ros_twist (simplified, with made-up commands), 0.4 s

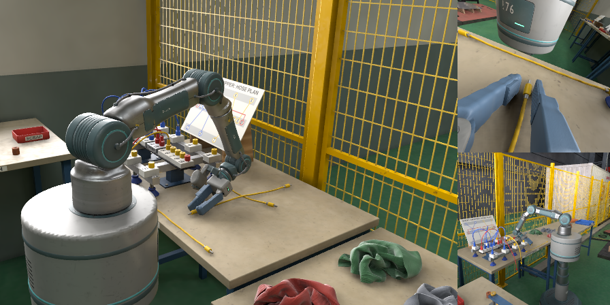R 377 204 869, -84 -28 -47, -31 95 0, 24. Base. Camera -186 -1114 1599, 44 83 -34, 89 -45 4

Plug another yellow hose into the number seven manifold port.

twist: {linear: {x: -0.001, y: -0.001, z: 0.000}, angular: {x: 0.00, y: 0.00, z: 0.00}}
gripper: {position: 0.019}
cmd_vel: {linear: {x: 0.000, y: 0.000}, angular: {z: 0.000}}
